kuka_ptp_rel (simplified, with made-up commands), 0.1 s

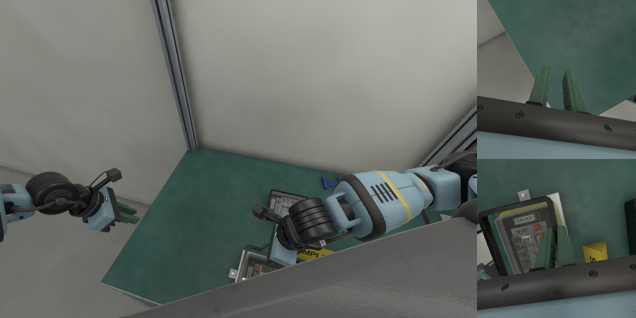R joints 75 53 -101 137 -135 65 33, 284 -145 99, 17 27 -95, 85 -53 0, 6. L joints 103 48 -121 102 -85 37 -23, 465 197 119, 14 -40 -91, -95 -33 -1, 20. Torso joints 503. Base. Head -15 46. Camera 110 -21 650, 67 -18 -72, -26 -97 0

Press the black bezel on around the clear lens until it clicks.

R: PTP_REL {A1 -0.15, A2 0.11, A3 -0.14, A4 -0.09, A5 -0.27, A6 -0.46, A7 -0.49}
R: GRIP(0.0)
L: PTP_REL {A1 0.02, A2 -0.01, A3 -0.01, A4 0.03, A5 -0.04, A6 0.00, A7 0.06}
